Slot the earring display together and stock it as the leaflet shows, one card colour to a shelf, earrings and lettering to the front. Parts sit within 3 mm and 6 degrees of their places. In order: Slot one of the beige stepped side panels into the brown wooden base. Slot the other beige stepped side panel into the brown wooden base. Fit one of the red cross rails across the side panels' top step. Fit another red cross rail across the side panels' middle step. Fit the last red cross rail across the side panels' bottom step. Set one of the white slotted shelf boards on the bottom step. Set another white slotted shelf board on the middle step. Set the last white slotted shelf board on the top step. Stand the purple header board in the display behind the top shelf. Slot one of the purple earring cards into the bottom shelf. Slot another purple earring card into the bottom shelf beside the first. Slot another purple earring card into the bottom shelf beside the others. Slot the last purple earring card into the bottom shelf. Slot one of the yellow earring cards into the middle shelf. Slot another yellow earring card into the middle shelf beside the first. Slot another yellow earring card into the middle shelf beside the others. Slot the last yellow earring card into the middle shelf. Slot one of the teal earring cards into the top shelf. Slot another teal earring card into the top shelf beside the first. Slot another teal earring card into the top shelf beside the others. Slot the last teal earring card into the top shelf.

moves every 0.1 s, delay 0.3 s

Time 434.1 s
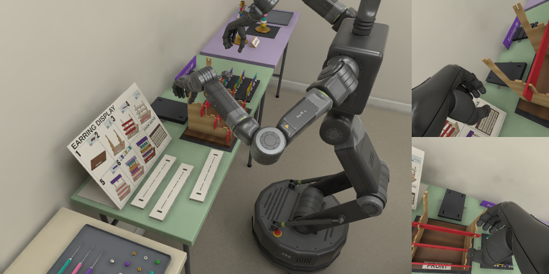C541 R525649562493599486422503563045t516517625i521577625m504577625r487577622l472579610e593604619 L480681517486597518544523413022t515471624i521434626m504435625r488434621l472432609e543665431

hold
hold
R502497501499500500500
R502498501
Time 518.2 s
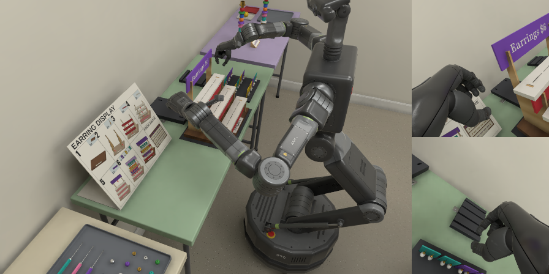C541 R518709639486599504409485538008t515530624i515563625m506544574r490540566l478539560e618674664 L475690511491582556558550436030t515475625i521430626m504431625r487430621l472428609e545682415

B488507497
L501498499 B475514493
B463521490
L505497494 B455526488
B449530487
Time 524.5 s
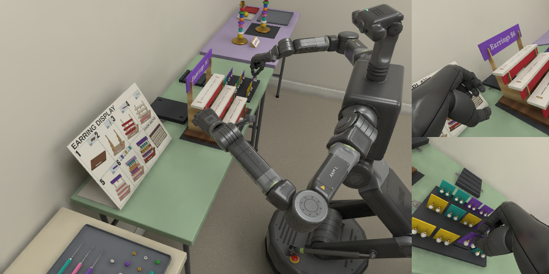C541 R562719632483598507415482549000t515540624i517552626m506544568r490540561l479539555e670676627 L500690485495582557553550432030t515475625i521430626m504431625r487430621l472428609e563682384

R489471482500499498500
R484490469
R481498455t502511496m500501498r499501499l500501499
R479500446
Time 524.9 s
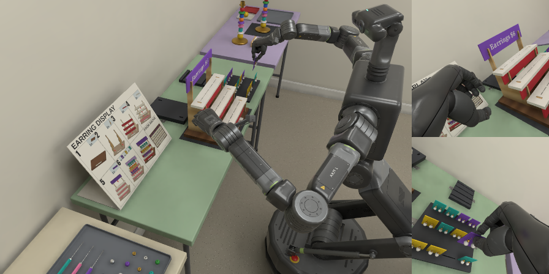C541 R560698630484598507415482549000t515540624i517552626m506544565r490540558l479540552e667669628 L501690485495582557553550432030t515475625i521430626m504431625r487430621l472428609e563683384

R479499443
R478499442r500501499l500501499
R479499443499500499500
R479500443
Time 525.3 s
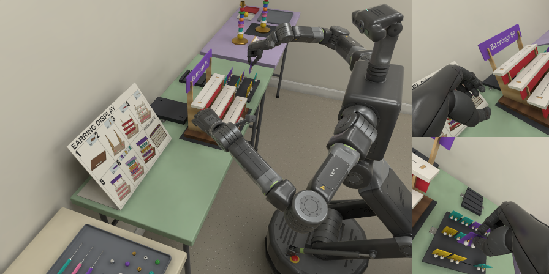C541 R553697612485599507414483549000t515540624i517552626m506545563r490541557l478541551e655670627 L500690485495582557553550432030t515475625i521430626m504431625r487430621l472428609e563683384

R480499444e453495483
R479500443
R479499443
R479500442
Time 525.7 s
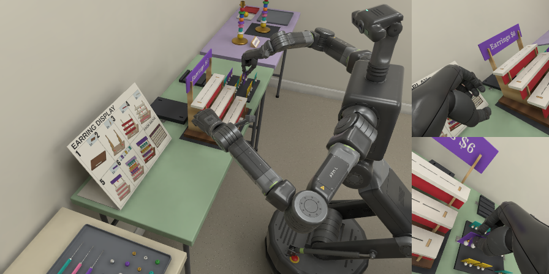C541 R544697590486599506414485549000t515540624i517552626m506545562r490542556l478542551e637670623 L500690485495582557553550432030t515475625i521430626m504431625r487430621l472428609e563683384

R480499443
R480499443
R480499444
R480501445
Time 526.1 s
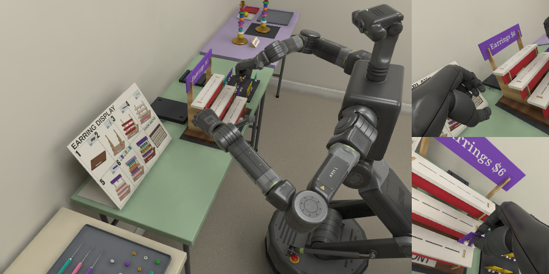C541 R535697567486599506414485549000t515540624i517552626m506545562r490542556l478542551e617668613 L500690485495582557553550432030t515475625i521430626m504431625r487430621l472428609e563682384

R480504445e465490456
R484513454e473493462
R489522469
R495525485
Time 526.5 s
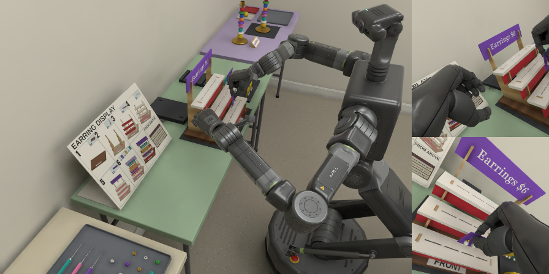C541 R527698544486599506414485549000t515540624i517552626m506545562r490542556l478542551e600666597 L500690485495582557553550432030t515475625i521430626m504431625r487430621l472428609e563682383

R499518495
R501509499
hold
R502500500
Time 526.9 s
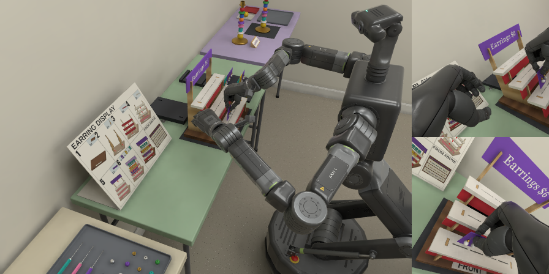C541 R522706533486599506414485549000t515540624i517552626m506545562r490542556l478542551e593666586 L500690485495582557553550432030t515475625i521430626m504431625r487430621l472428609e563683384

hold
hold
hold
hold
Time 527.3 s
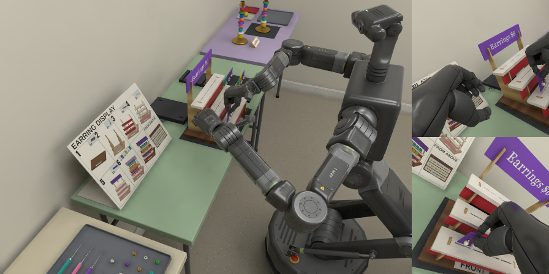C541 R522708532485599506414484549000t515540624i517552626m506545562r490542556l478542551e592668586 L500690485495582557553550432030t515475625i521430626m504431625r487430621l472428609e563683384

R502499501
hold
R502499501
hold
Rt503511496r500501500
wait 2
R501503500500501500500
R501507500500502500500
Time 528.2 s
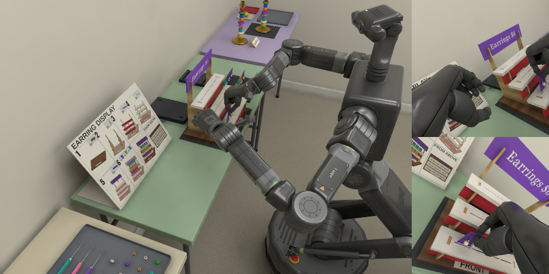C541 R522708533486599506414484549000t515540624i517552626m506545562r490542556l478542551e593668586 L500690485495582557553550432030t515475625i521430626m504431625r487430621l472428609e563683384

R501510500
R501509500
R501505500500500501500
hold
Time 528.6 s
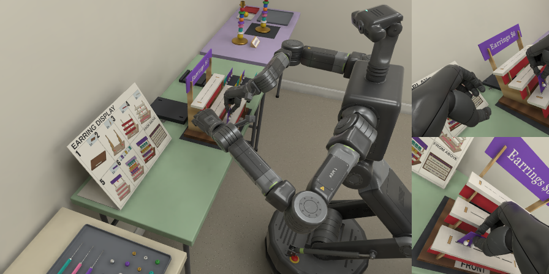C541 R522709533486599506415485550000t515540624i517552626m506545562r490543556l478542551e592668586 L500690485495582557553550432030t515475625i521430626m504431625r487430621l472428609e563683384

hold
hold
Rt501505498i500494498
Rt500501500i500499500
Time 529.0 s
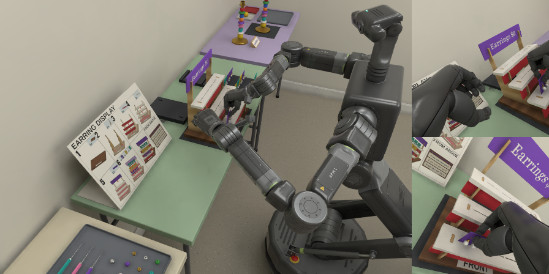C541 R522712533485599506415484550000t515540624i517552626m506545562r490543556l478542551e592670586 L500690485495582557553550432030t515475625i521430626m504431625r487430621l472428609e563683384

Rt500499500i500501500
Rt500499500i500501500
Rt501498500i500502500
Rt501498499i500505500
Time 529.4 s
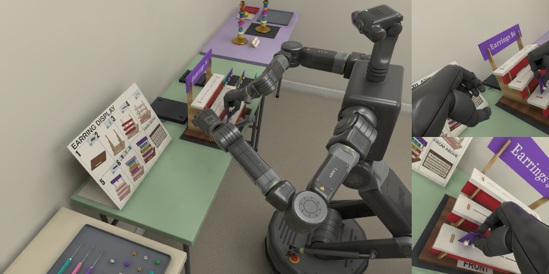C541 R522712533485599506415484550000t515540624i516553626m506545562r490543556l478542551e592670586 L500690485495582557553550432030t515475625i521430626m504431625r487430621l472428609e563683384

Rt501492499i498517500m500499504r500499502l500498503
Rt500491500i497520499m500499506r500498506l500499503
Rt499494501i498512499m500500506r500499505l501498506
Rt500499501i500500499m500500504l500500504
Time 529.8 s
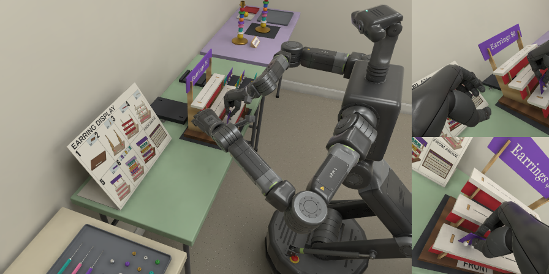C541 R522712533485599506415484550000t515536624i517552626m506545562r490543556l478542551e592670586 L500690485495582557553550432030t515475625i521430626m504431625r487430621l472428609e563683384

R502491501r500500502l500500503
R502478502m500500502r500500502l500500502
R507470512t500501500m500500502r500500502
R516474528m500500502r500500502
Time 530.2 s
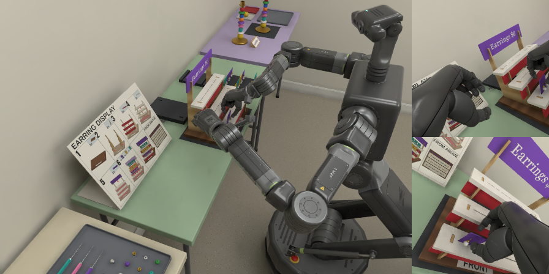C541 R522712533485599506415484550012t515529624i515568626m506544569r490541561l478540556e592670586 L500690485495582557553550432030t515475625i521430626m504431625r487430621l472428609e563683384

R524486543i500499500m500500502r500500502l501500501e526497538
R527497550m500500502e533504543
R527504552m500500502r500499501l500499501e537507542
R526506552m500500502r500499501l500499501
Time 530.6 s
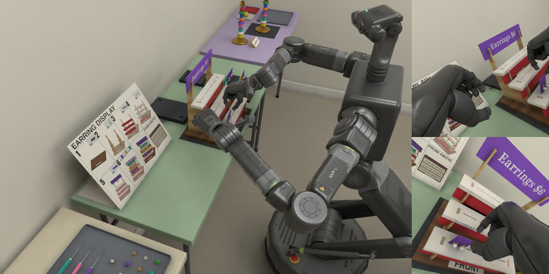C541 R525703537485599507415484550009t515530625i515564625m506544571r490541564l478540558e595665590 L500690484495582557553550432030t515475625i521430626m504431625r487430621l472428609e563683384

R525506552
R523507553500499500500
R521507554
R520508555
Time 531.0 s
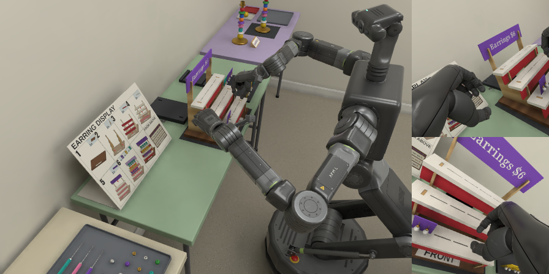C541 R535704557485599506415484550008t515530625i516564625m506543573r490540566l478539559e610667607 L500690485495582557553550432030t515475625i521430626m504431625r487430621l472428609e563683384

R519508555
R517509555500500501500
R514509555
R513509557
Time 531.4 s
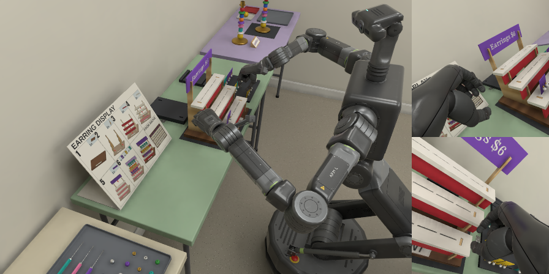C541 R543707579485599506415484549008t515530625i516564625m506544574r490540566l478539560e629669620 L500690485495582557553550432030t515475625i521430626m504431625r487430621l472428609e563682383

R511510556
R509511557501500500500
R507511556
R506512557
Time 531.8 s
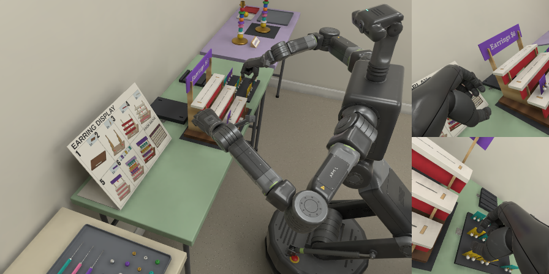C541 R549711601484599506415483549008t515530625i516564625m506544574r490540566l478539560e647671626 L500690485495582557553550432030t515475625i521430626m504431625r487430621l472428609e563683384

R504512557500500501500
R502512557
R501513554
R499515551
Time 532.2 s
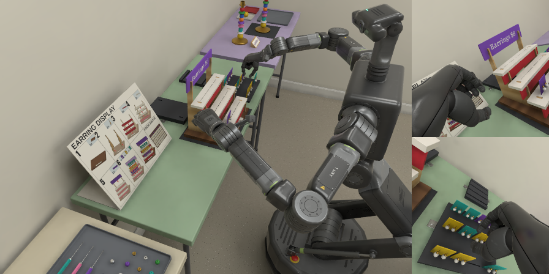C541 R551716623485599507414483549008t515530625i516564625m506544574r490540566l478539560e657672627 L500690485495582557553550432030t515475625i521430626m504431625r487430621l472428609e563683384

R498518540501500501500
R499521523e496505499
R500519508e495503500
R500513501
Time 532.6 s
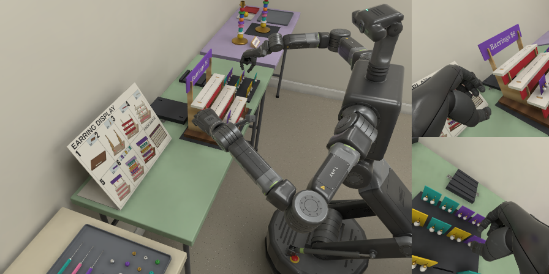C541 R551721645484599506414483549008t515530625i516564625m506544574r490540566l478539560e659673627 L500690485495582557553550432030t515475625i521430626m504431625r487430621l472428609e563683384

R500506499
hold
hold
hold
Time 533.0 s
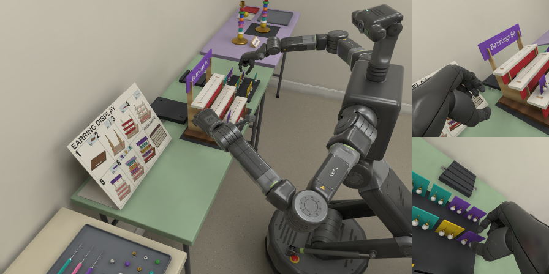C541 R551729651483598507414482549008t515530625i516564625m506544574r490540566l478539560e657675627 L500690485495582556553550432030t515475625i521430626m504431625r487430621l472428609e563683384

hold
hold
R500499498
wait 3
Rt500503500i500498500
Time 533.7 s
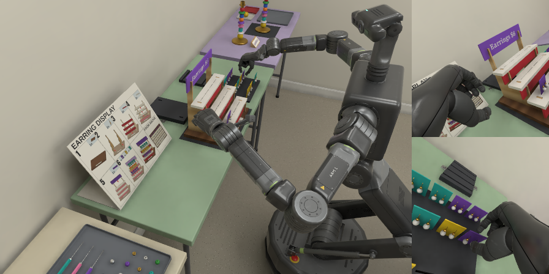C541 R551730651483598507415482549008t515530625i516564625m506544574r490540566l478539560e657675627 L500690485495582557553550432030t515475625i521430626m504431625r487430621l472428609e563683384

Rt500506500i500496500
Ri500496500
Rt499505500i500495500
Rt500505500i501495500
Rt500505500i501495500
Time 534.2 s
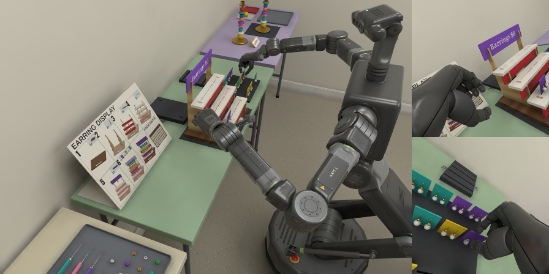C541 R550730651483598507415482549003t515534625i516561625m506544574r490540566l478539560e657675627 L500690485495582557553550432030t515475625i521430626m504431625r487430621l472428609e563683384

Rt500505500i500495500
Rt500504500i500495500
Rt500503499i500498499
Rt501507497i501494497m500500499r500500499l500500499
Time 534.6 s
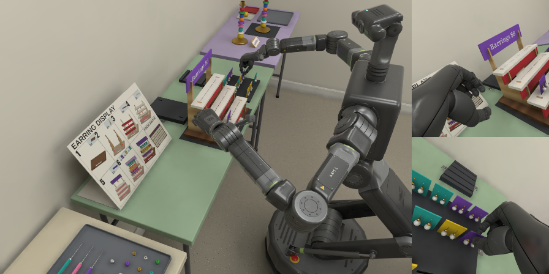C541 R550730651483598507415482549000t515540625i516556626m506544574r490540566l478539560e657675627 L500690485495582557553550432030t515475625i521430626m504431625r487430621l472428609e563683384

Rt501511496i502490496m500500497r500500497l501500497
Rt501512496i502489496
Ri502489496m500500497r500500497l501501497
Rm500500497r500500497l501501497
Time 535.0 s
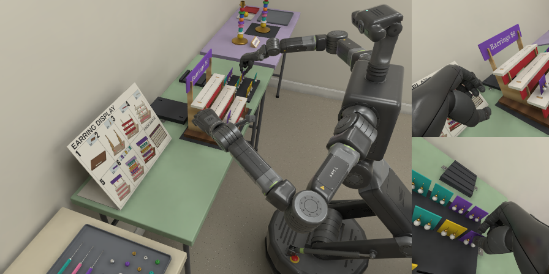C541 R550730651483598507415482549000t515542624i516554625m506544574r490540565l478539559e657675627 L500690485495582557553550432030t515475625i521430626m504431625r487430621l472428609e563683384

Rm500500497
Rm500500497r500500497l500500498
R501496500
R501484500m500500497r500501497l500500498
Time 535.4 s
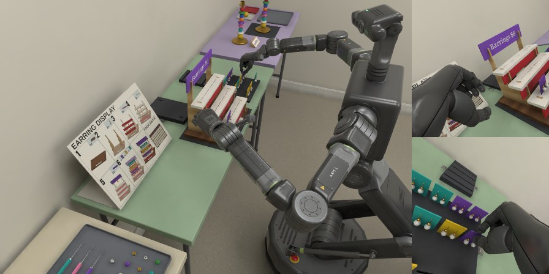C541 R550730651483598507415482549000t515542624i517554625m506544569r490540561l479540555e657675627 L500690485495582557553550432030t515475625i521430626m504431625r487430621l472428609e563683384

R501468500
R502453499m500500497l500501498
R505445497r499501499
R510442494
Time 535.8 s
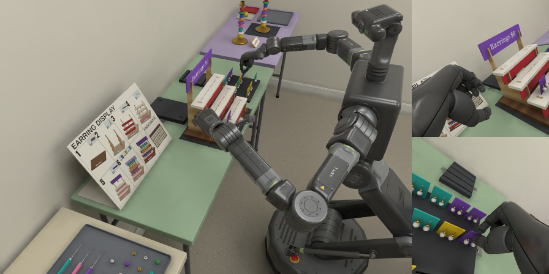C541 R550726651483598507415482549000t515542624i517554625m506544566r490541558l479540553e657674627 L500690485495582557553550432030t515475625i521430626m504431625r487430621l472428609e563683384

R517448491m500501498r499501499l500501499
R530466484500499499500
R539485477
R531502469499500499500r500501499
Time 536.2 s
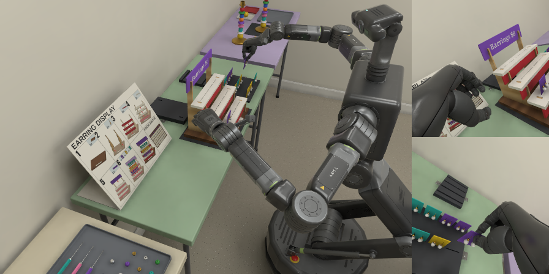C541 R553705649483598507415482549000t515542624i517554625m507544564r490542557l478541552e660668628 L500690485495582557553550432030t515475625i521430626m504431625r487430621l472428609e563683384

R515508461
R496509453
R484504449e477498501
R477501446e467497501
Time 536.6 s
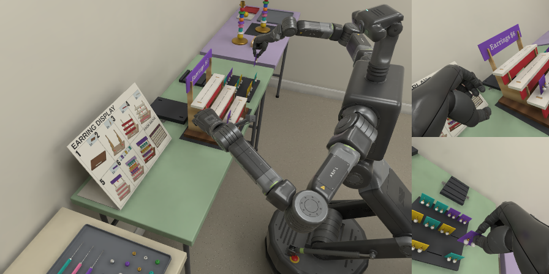C541 R565700640484598507414482549000t515542624i517554625m507545562r490542556l478542551e672666627 L501689485495582557553550432030t515475625i521430626m504431625r487430621l472428609e563683384

R476499445e462497500
R478500445
R478499446
R478499446
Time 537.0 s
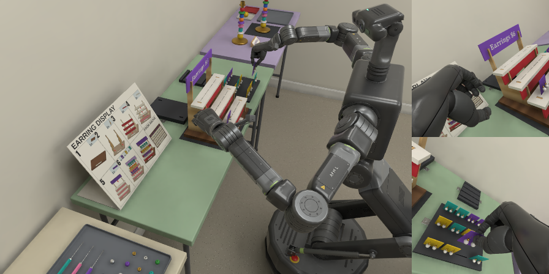C541 R559702619484598507414483549000t515542624i517554625m507545562r490543556l478542551e665666628 L500689485495582557553550432030t515475625i521430626m504431625r487430621l472428609e563682383

R477500446500499499500
R478500446
R478499446
R478499447
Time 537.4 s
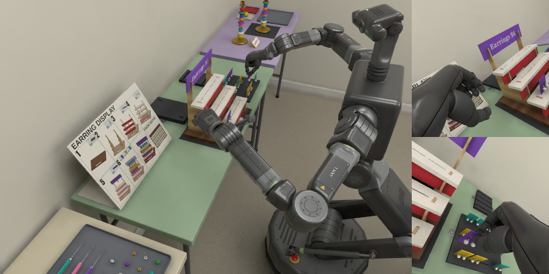C541 R550702598484599506414483549000t515542624i517554625m507545562r490543556l478542551e648666626 L500690485495582557553550432030t515475625i521430626m504431625r487430621l472428609e563682384

R478499447
R478499446
R479499446
R479499447
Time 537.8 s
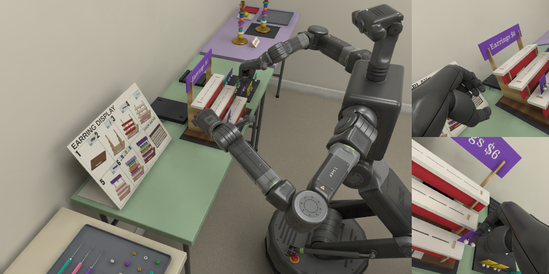C541 R540703576485599506414484548000t515542624i517554625m507545562r490543556l478542551e628666619 L500690485495582557553550432030t515475625i521430626m504431625r487430621l472428609e563682384

R480500449
R484506458
R489512470
R495512485
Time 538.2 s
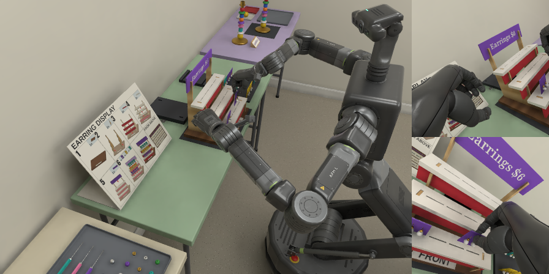C541 R531703555485599507414484548000t515542624i517554625m507545562r490543556l478542551e609665606 L500690485495582557553550432030t515475625i521430626m504431625r487430621l472428609e563682384

R499508496499500500500
R501503501
hold
hold
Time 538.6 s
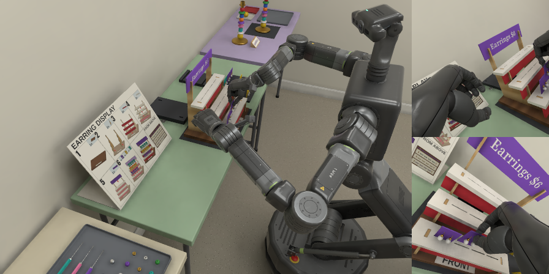C541 R527707544485599507414484548000t515542624i517554625m507545562r490543556l478542551e600666596 L500690485495582557553550432030t515475625i521430626m504431625r487430621l472428609e563682384

hold
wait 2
R502499501
Rt502511496
hold
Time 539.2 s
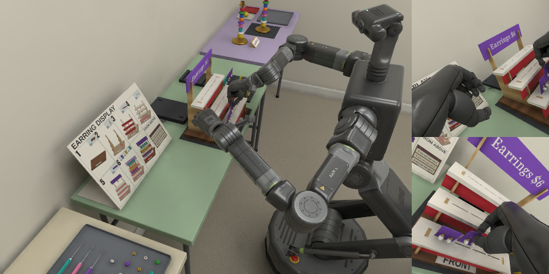C541 R527708544485599506414484548000t515542624i517554625m507545562r490543556l478542551e600667596 L500690485495582557553550432030t515475625i521430626m504431625r487430621l472428609e563682384

hold
R502502501500501500500
R503506500
R503508500
R502507500
R501506501
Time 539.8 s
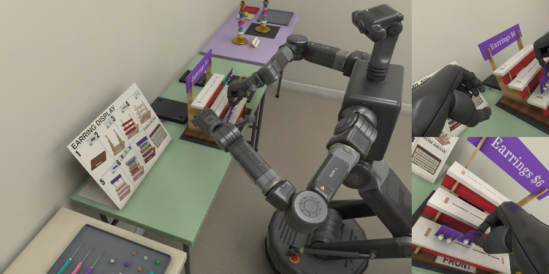C541 R527708544485599506414484548000t515542624i517554625m507545562r490543556l478542551e600667596 L500690485495582557553550432030t515475625i521430626m504431625r487430621l472428609e563682384

R501506501
hold
hold
hold
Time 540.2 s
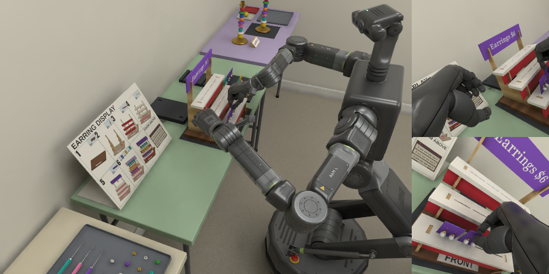C541 R527711544486599506414485549000t515542624i517554625m507545562r490543556l478542551e600669596 L500690485495582557553550432030t515475625i521430626m504431625r487430621l472428609e563682384

Rt501508497i501491497
Rt500503499i500497499
Rt500499500i500501500
Rt500499500i500501500
Rt500498500i500502500
Rt500498500i500502500
Rt500493500i499506500m500500502r500499501l500499501
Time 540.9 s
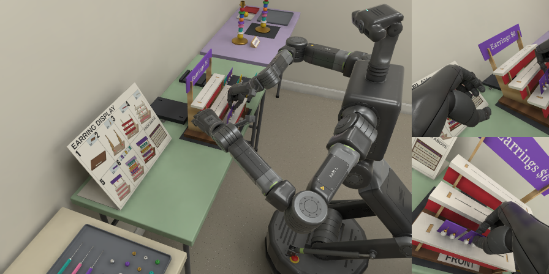C541 R527712544486599506414484549000t515541625i516555626m507545562r490543556l478542551e600669596 L500690485495582557553550432030t515475625i521430626m504431625r487430621l472428609e563682384

Rt500491500i499507500r500497503
Rm500499507r500498506l501498505
Rm500499504l501499504
Rm500499507r500500503
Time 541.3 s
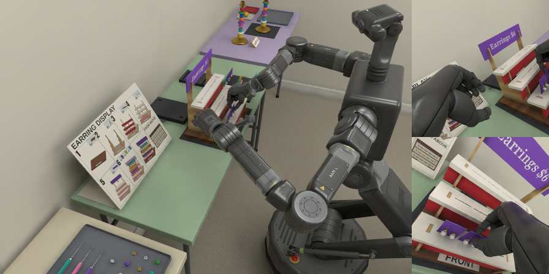C541 R527712544486599506414485549001t515536625i516559626m507545563r490542556l478541551e600669596 L500690485495582557553550432030t515475625i521430626m504431625r487430621l472428609e563682384

Rm500500505r500500502l500500502
R501497500m500500505r500500502
R502484501r500500502l500500502
R503471506r500500502
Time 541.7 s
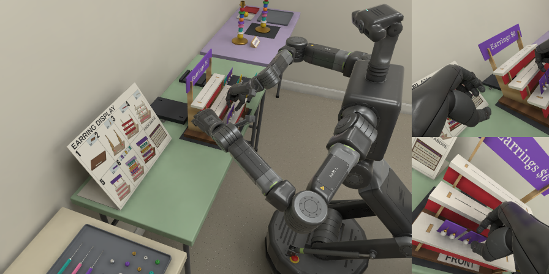C541 R527712544486599506414485549008t515531624i515564626m507543570r490540562l478540555e600669596 L500690485495582557553550432030t515475625i521430626m504431625r487430621l472428609e563682384

R508470523r500500502l500500502
R514479540500500501500r500500502
R518492553
R519500557l501500501
